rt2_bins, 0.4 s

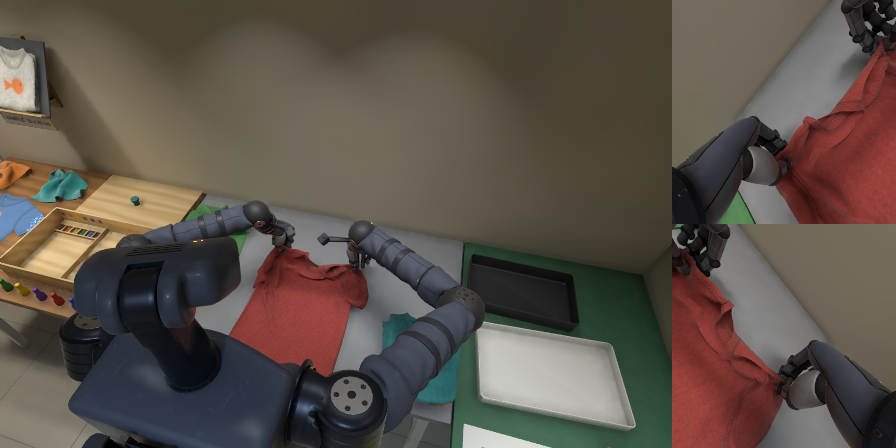R 589 -108 75, -20 -6 -98, 93 29 -20, 0, tips 16 43 123, 21 57 126, 4 53 125, -13 48 122, -28 50 109. L 587 122 75, -20 6 -98, -94 26 21, 0, tips 17 -44 122, 20 -58 125, 4 -52 124, -12 -50 122, -27 -52 110. Base. Camera -121 -270 1020, 66 20 -72, 27 -96 -2

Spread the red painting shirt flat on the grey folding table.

0 130 125 133 125 132 128 255 128 128 128 128 128 128 128 128 128 128 128 128 128 128 128 130 128 128 129 131 128 255 128 128 128 128 128 128 128 128 128 128 128 128 128 128 128 128 128 128
